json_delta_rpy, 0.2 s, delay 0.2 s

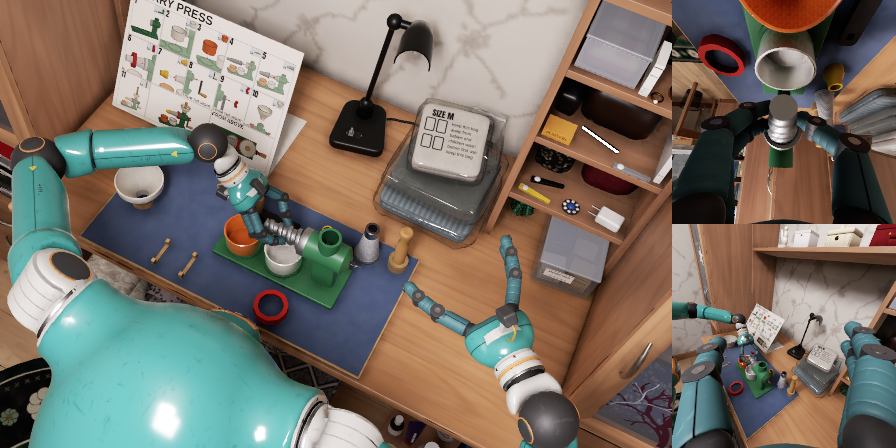R 311 -285 515, 66 75 -7, 74 -64 20, 126, tips 0 -75 146, 12 74 147, -12 74 147. L 460 67 136, -1 -68 -74, 100 -1 0, 24, tips 0 21 145, 12 -18 146, -12 -23 146. Base. Camera -273 -296 1442, 51 18 -84, 44 -89 8

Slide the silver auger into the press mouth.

{"left": {"position": {"x": 0.7, "y": 1.0, "z": 0.4}, "grip": 0.08, "thumb": {"thumb_x": 0.0, "thumb_y": 14.9, "thumb_z": 7.0}, "index": {"index_x": 0.0, "index_y": -10.7, "index_z": 4.8}, "middle": {"middle_x": 0.0, "middle_y": -12.7, "middle_z": 4.8}}}
